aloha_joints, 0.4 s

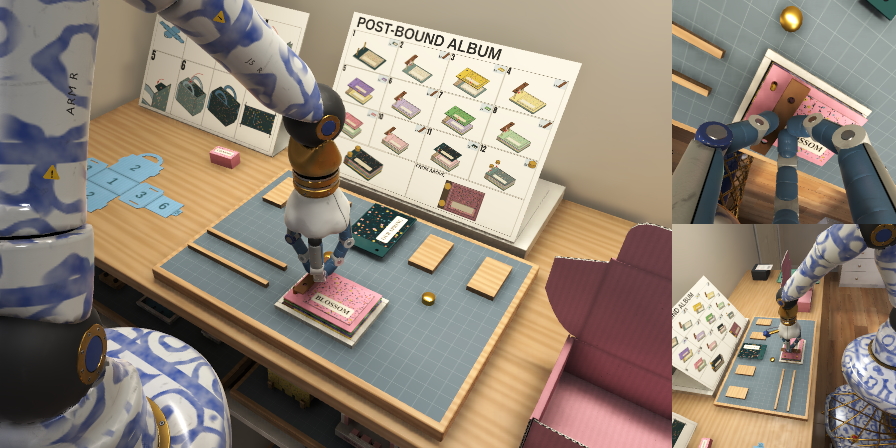R joints -29 28 -37 122 28 37 64, 442 -14 85, 1 0 -100, -1 -100 0, 6, tips 0 -14 148, 8 7 146, -5 7 146. Torso joints 530. Base. Camera -47 -367 658, 65 43 -63, 55 -83 0
[-0.508, 0.491, -0.640, 2.137, 0.489, 0.645, 1.108, 0.04, 0.000, -0.014, 0.148, 0.008, 0.007, 0.146, -0.005, 0.007, 0.146, 0.530, 0.000, 0.000, 0.000]

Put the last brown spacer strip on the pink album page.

[-0.534, 0.487, -0.641, 2.141, 0.486, 0.644, 1.135, 0.00, 0.000, -0.006, 0.144, 0.004, 0.003, 0.143, -0.001, 0.000, 0.142, 0.530, 0.000, 0.000, 0.000]
